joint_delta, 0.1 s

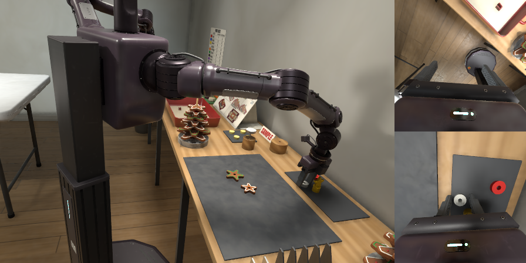R joints 96 55 -127 58 -58 28 -152, 541 -482 20, 6 17 -98, 95 -33 0, 42. L joints -1 129 2 117 -71 34 126, 384 402 255, 0 0 -100, 5 -100 0, 110. Torso joints 764. Base. Camera -368 -758 555, 66 64 -40, 72 -68 10

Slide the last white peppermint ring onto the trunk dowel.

R500500500500500500500482 B500500500
